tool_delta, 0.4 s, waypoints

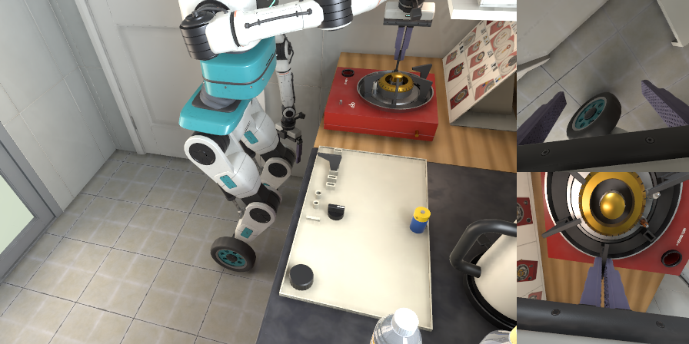R 402 573 1089, 6 98 20, -96 0 28, 5. L 52 1224 1382, -4 100 -5, 70 -1 -72, 128. Base. Camera 1512, -5 69 72, 100 8 0

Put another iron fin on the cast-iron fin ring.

R502500510500500500495 L500500500 B500500500
